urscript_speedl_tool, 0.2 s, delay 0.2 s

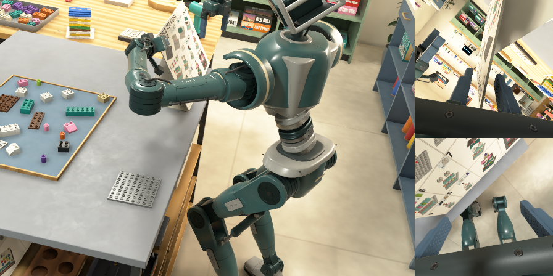R 119 730 1771, 0 100 0, 67 0 74, 110. L -66 745 1628, 31 27 91, -86 49 15, 35. Base. Camera 979, 7 57 82, 99 -13 0

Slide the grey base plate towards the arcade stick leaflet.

speedl(in_tool([0.000, 0.000, 0.000, 0.00, 0.00, 0.00]), a=5) # right
rq_move(0) # right
speedl(in_tool([0.010, 0.002, -0.159, -0.03, 0.03, -0.05]), a=5) # left
rq_move(153) # left
set_base([0.000, 0.000, 0.00])
